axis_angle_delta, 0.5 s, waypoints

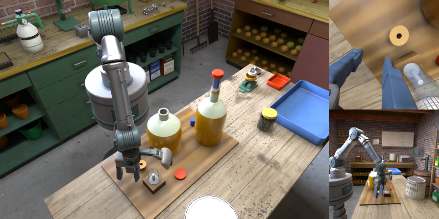R 587 -56 935, 0 -1 -100, 42 91 -1, 53. Camera 1120 -108 1813, -68 24 -69, 34 94 -2

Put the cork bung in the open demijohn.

position: -3.3 4.2 5.6; rotation: 0.01 -0.01 1.00 3.3
